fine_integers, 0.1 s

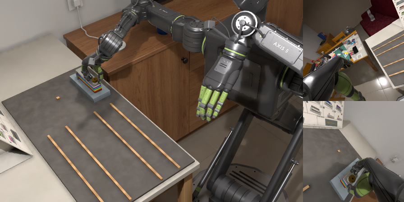R 300 -531 929, -1 -1 -100, 18 -98 1, 36, tips 15 21 124, 24 72 125, 6 72 125, -10 40 62, -22 40 56. L 365 91 1190, 0 0 -100, -100 0 0, 96, tips 15 12 123, 21 -106 124, 4 -106 125, -13 -107 122, -28 -104 102. Base. Camera 1082 577 1945, -53 -54 -65, -67 74 -6
30014,-53063,92943,31184,2877,-175,3571,1458,2126,12399,2364,7180,12529,632,7213,12508,-996,4041,6197,-2206,4011,5596,36502,9132,119016,22226,-22201,-31,9600,1504,1198,12309,2111,-10567,12423,397,-10620,12530,-1255,-10690,12154,-2815,-10437,10222,0,0,0

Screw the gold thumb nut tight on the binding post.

30000,-53066,92977,31152,3286,-177,3567,1473,2136,12402,2372,7225,12535,635,7189,12502,-996,3988,6454,-2103,3890,5883,36506,9140,119016,22230,-22204,-29,9600,1502,1196,12309,2112,-10564,12424,397,-10618,12530,-1256,-10691,12154,-2815,-10436,10223,6,0,0
